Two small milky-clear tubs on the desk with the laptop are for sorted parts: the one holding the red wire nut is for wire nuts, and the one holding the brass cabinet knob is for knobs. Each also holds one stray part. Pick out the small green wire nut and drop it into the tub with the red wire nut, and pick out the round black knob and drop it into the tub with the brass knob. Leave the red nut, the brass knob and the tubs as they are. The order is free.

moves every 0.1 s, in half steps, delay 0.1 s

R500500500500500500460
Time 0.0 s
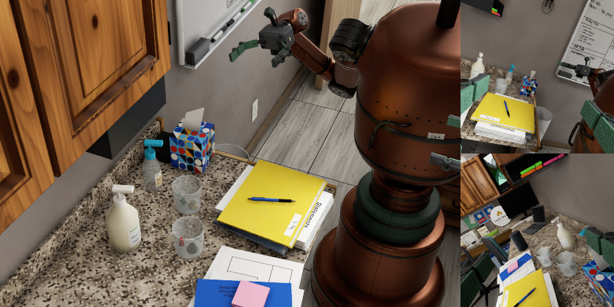C540 R525715614446507416418520554138e615777685 L631703506414507551550492586138e727769504

R493504492506498501460
R483510482512494502460
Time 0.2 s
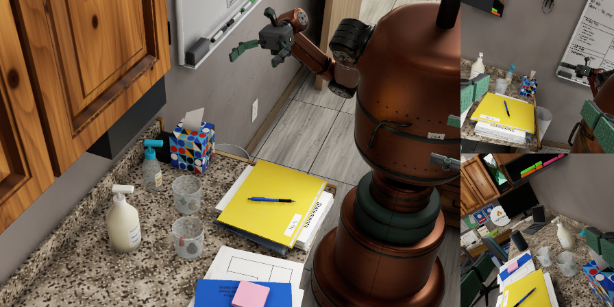C540 R525715613446507416418519554135e615777685 L631703506414507551550492586138e727769505

R468518467523490507460
R454526454533486509460
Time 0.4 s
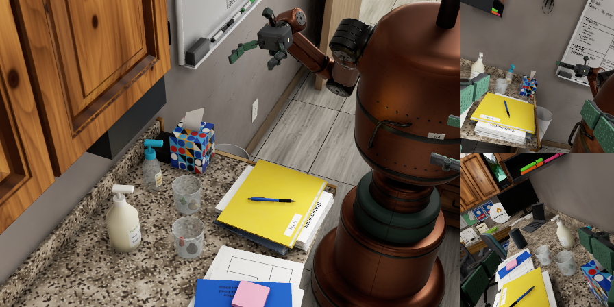C540 R524716612448510415417517553120e613776687 L631703506414507551550492586138e727769505

R446532444540484513460
R443536439544484513460
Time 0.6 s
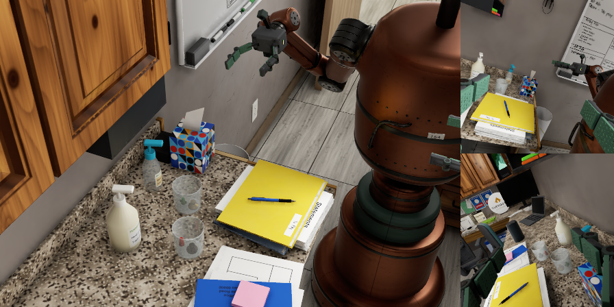C540 R520718608451516414414509551102e605774691 L631703506414507551550492586138e727769505

R443538439544484513460
R441538439545482511460
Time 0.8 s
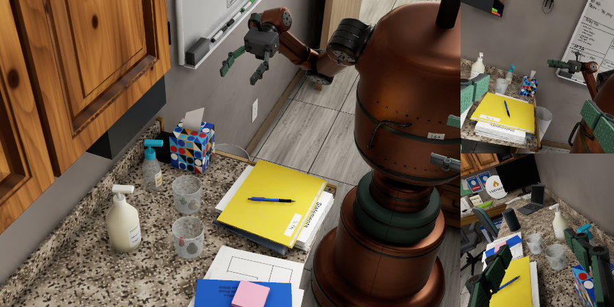C540 R515721603454525415412500547083e594769695 L631703506414507551550492586138e727769505

R444540437545482511460
R444542437547482512460
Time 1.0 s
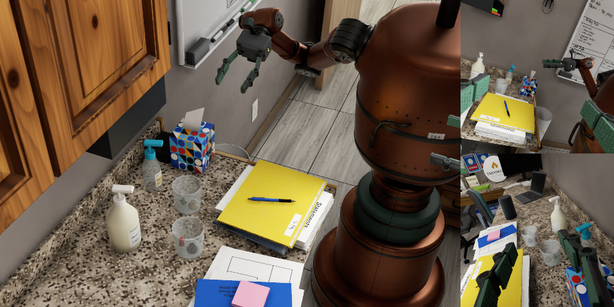C540 R510724597458535416410491542065e583763698 L631703506414507551550492586138e727769505

R446544438546484514460
R445544440546484514500
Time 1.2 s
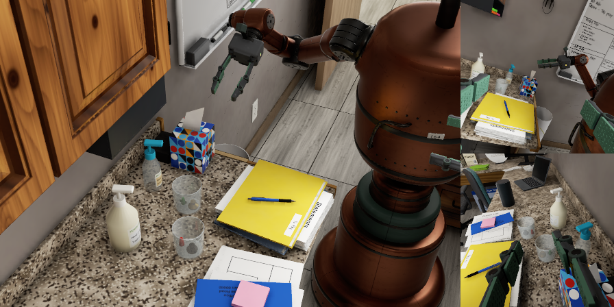C540 R505728592461544419408483535047e571757700 L631703506414507551550492586138e727769505

R445544440544484513500
R447546440544482513500
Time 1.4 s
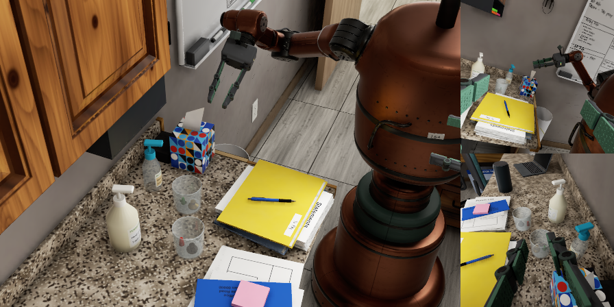C540 R500732587463553424407475528029e560750700 L631703506414507551550492586138e727769505

R447548440544482513500
R449552440544482513500
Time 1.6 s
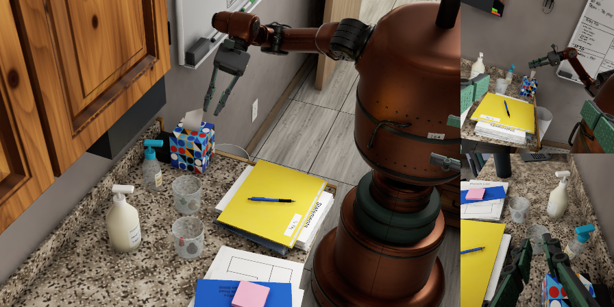C540 R496736582465561429407469519021e550742698 L631703506414507551550492586138e727769505

R451554441544482513500
R453556441544482513500
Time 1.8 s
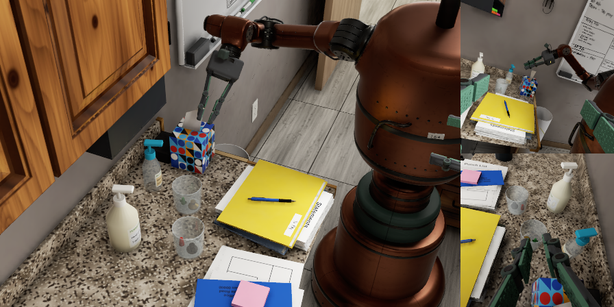C540 R492740577466569436407464510021e541735694 L631703506414507551550492586138e727769505

R455558444544482513500
R454560445544482513500
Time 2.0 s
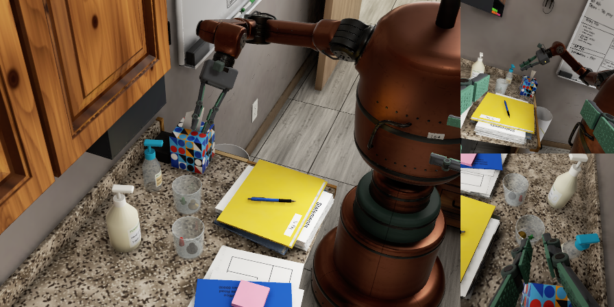C540 R487746570467577445409459497021e529724686 L631703506414507551550492586138e727769505

R456562446544484513500
R458564446544482513500
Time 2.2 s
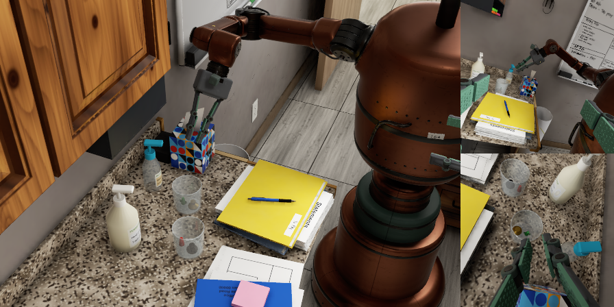C540 R483752566467582454411457487021e522715680 L631703506414507551550492586138e727769505

R462566449542482513500
R465568454540482513500
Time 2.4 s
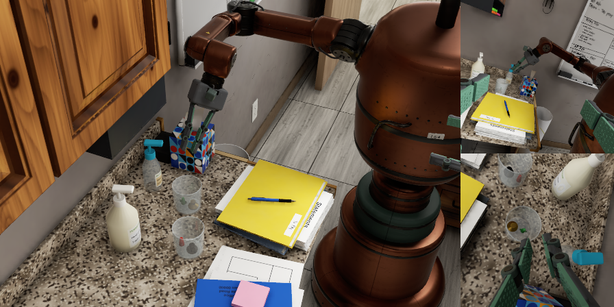C540 R480756562466586461413456479021e519711676 L631703506414507551550492586138e727769505

R471558463534486511500
R479546473527488508500
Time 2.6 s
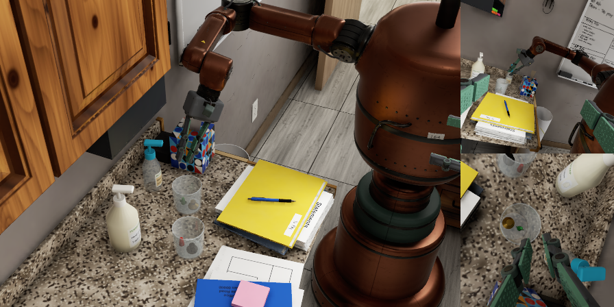C540 R477763558465589471416456468021e513695662 L631703506414507551550492586138e727769504

R485528485517494506500e491406427
R493514494510496502500
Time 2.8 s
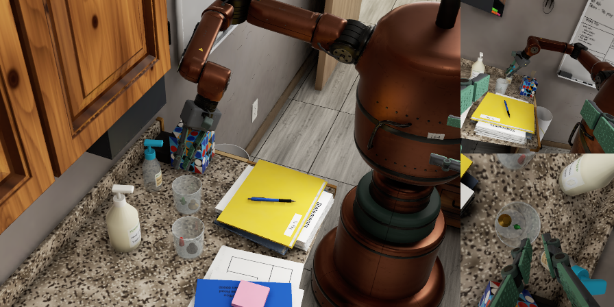C540 R475766556463590477418457462021e512685655 L631703506414507551550492586138e727768504

R496504497
hold
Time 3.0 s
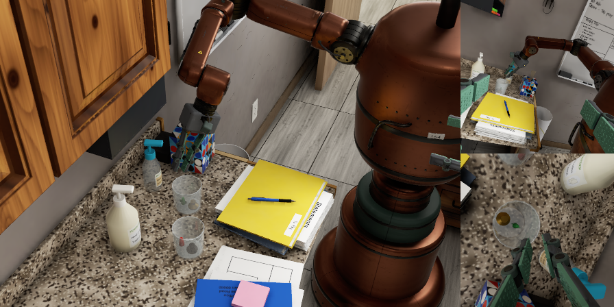C540 R475766556463590478418457462021e512683653 L631703506414507551550492586138e727768505

hold
hold
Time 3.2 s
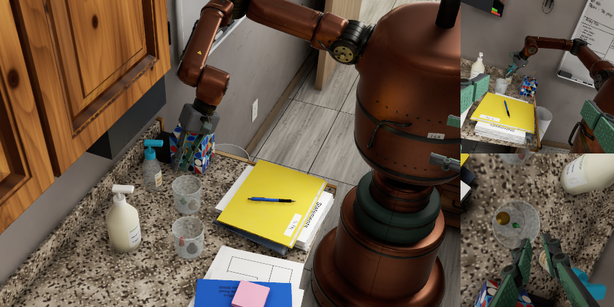C540 R474767556463590478418457461021e511683653 L631703506414507551550492586138e727768505

R503500496504494499500
R503500495509488498500e494510491
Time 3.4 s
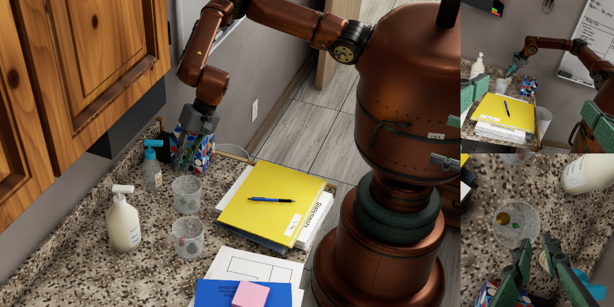C540 R474767556463590478418457461021e511683653 L631703506414507551550492586138e727769505

R504500491517476497500
R504502489523468497500
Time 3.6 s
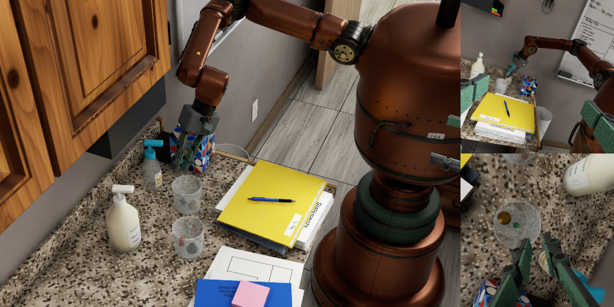C540 R475767555465592480420460455021e510685652 L631703506414507551550492586138e727769505

R507506487527464496500
R507508487528462494500
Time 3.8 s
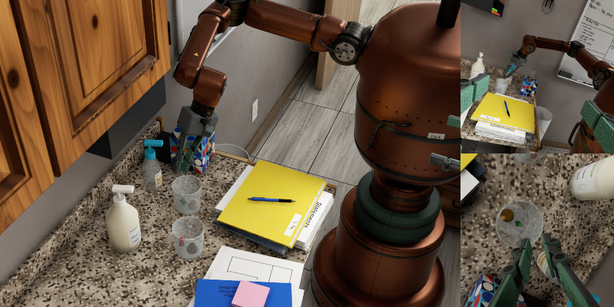C540 R475767554468593482424463447021e510688651 L631703506414507551550492586138e727769505

R507510487530460494500
R506510489530460494500
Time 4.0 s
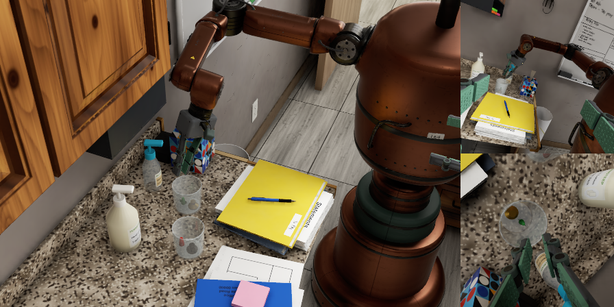C540 R475768553472595488432471433021e507697647 L631703506414507551550492586138e727769505

R504514489530460494500
R502518490529462496500
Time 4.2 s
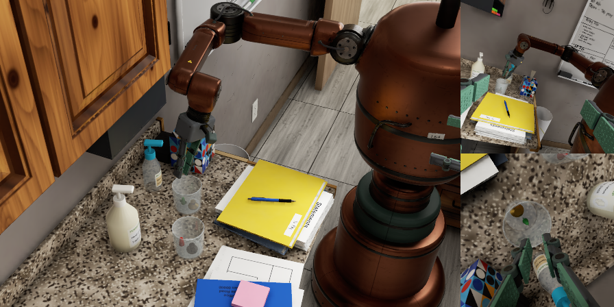C540 R476769552474596492438477425021e506700645 L631703506414507551550492586138e727768505

R504524489527462496500
R504530491527462496500
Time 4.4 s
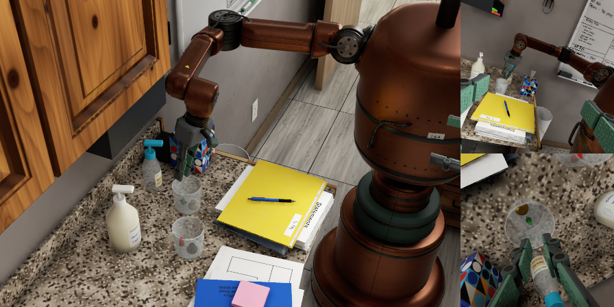C540 R476771551477597498448486416021e505705638 L631703506414507551550492586138e727768505

R504544491526466495500
R504556493521472496500
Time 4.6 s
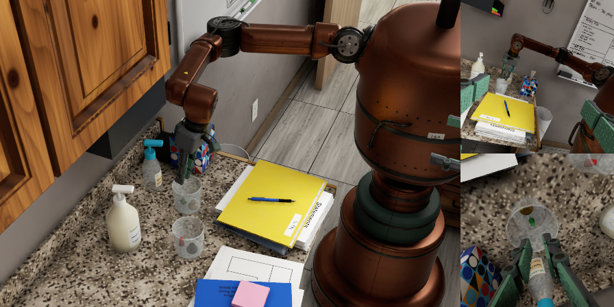C540 R476773551478597502455492411021e504707636 L631703506414507551550492586138e727768505

R503568495513482499500
R502570498506490499500
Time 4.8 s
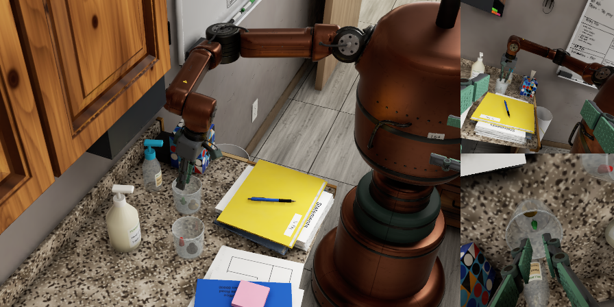C540 R476778550479597507463498407021e504710632 L631703506414507551550492586138e727768505

R500566500
R500556500
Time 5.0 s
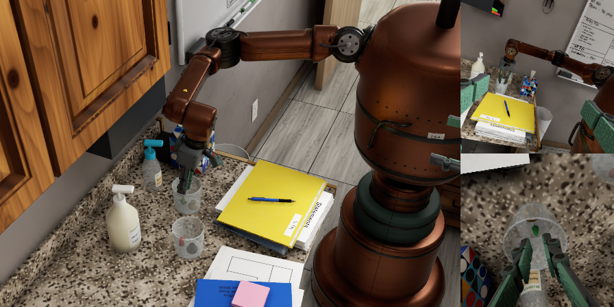C540 R477785550479597508465500406021e504715630 L631703506414507551550492586138e727768505

R500542500
R502528502
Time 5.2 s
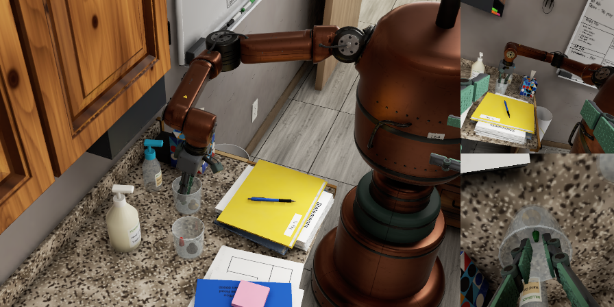C540 R476789550479597508465500406021e504716630 L631703506414507551550492586138e727768505

R502516500
hold
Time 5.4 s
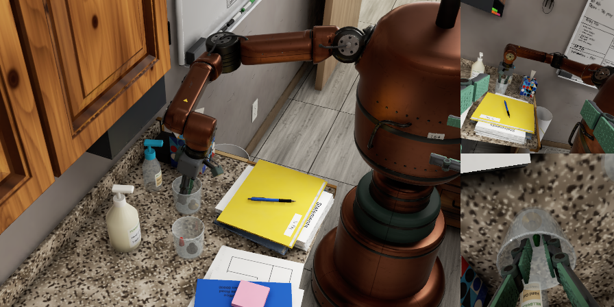C540 R477791550479597508465500406021e504717630 L631703506414507551550492586138e727768505

hold
hold
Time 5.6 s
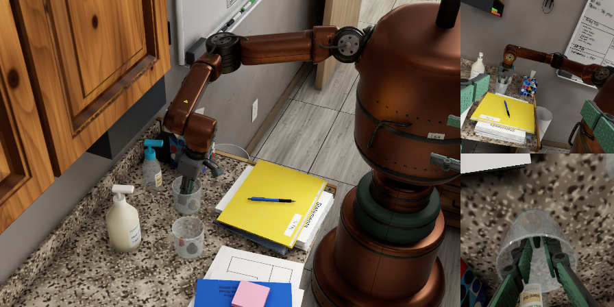C540 R477792550479597508465500406021e504717630 L631703506414507551550492586138e727768505

hold
hold
R500498502500500500480
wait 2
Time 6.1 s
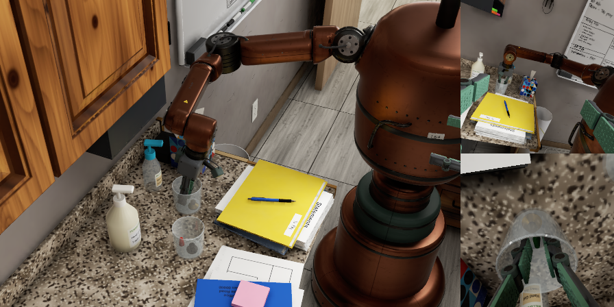C540 R477792550479597508465500406021e504717630 L631703506414507551550492586138e727769505

hold
hold
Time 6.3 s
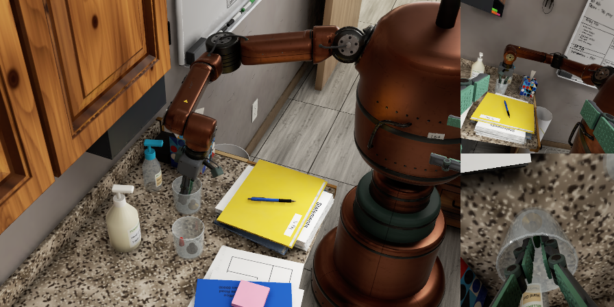C540 R477792550479597508465500406010e504717630 L631703506414507551550492586138e727769505

hold
R500496500
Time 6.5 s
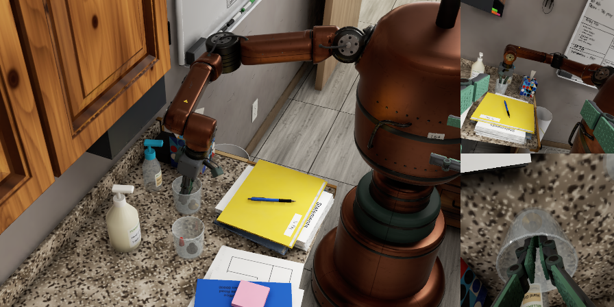C540 R477792550479597508465500406008e504717630 L631703506414507551550492586138e727769505

R500486500
R500470500
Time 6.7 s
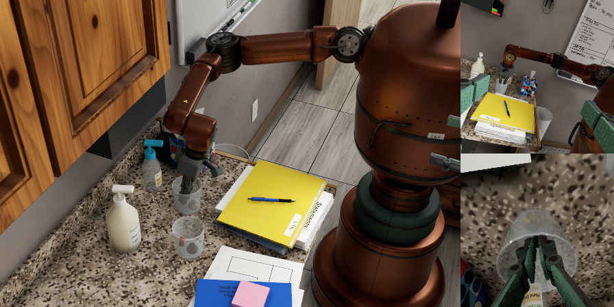C540 R476791550479597508465500406008e504717630 L631703506414507551550492586138e727769505

R500444500500502500500
R502422498498504500500
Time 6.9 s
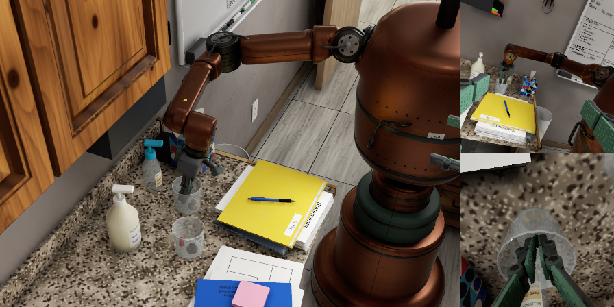C540 R476790550479597508465500406008e504716630 L631703506414507551550492586138e727769505

R502412500488514500500
R502416500480524500500
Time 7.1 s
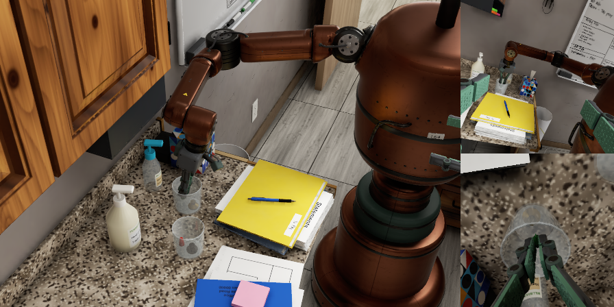C540 R477782550479597507464499407008e504712631 L631703506414507551550492586138e727769505

R501430496471532500500
R502446490467536501500e506468542
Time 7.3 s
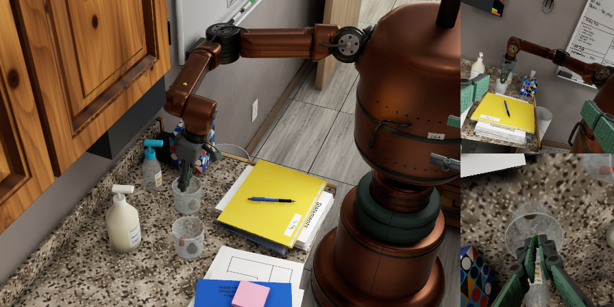C540 R477775550479598502457493410008e504708635 L631703506414507551550492586138e727769505

R504460480467538501500e506478540
R508468473467538501500e506486532
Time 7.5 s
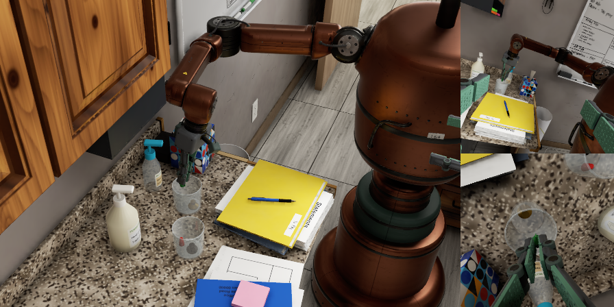C540 R477772549479598497450486414008e504706637 L631703506414507551550492586138e727769505

R509478465467538501500
R511484457465538501500
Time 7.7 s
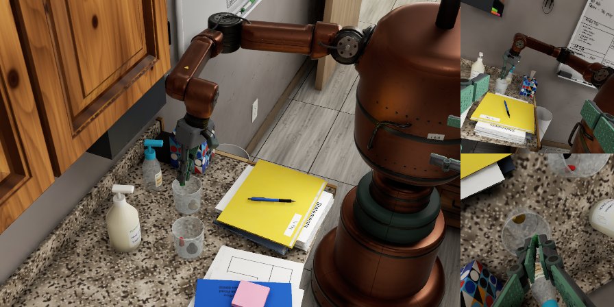C540 R477768546477597489439477424008e505705640 L631703506414507551550492586138e727769504

R513494448465538501500
R513496435465536501500
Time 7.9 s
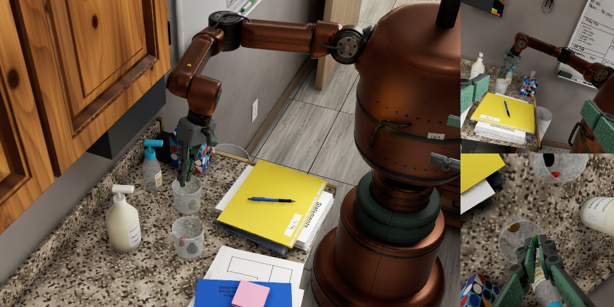C540 R478767543475595482431469434008e505705641 L631703506414507551550492586138e727769505

R516500422467534501500
R519500410471532502500
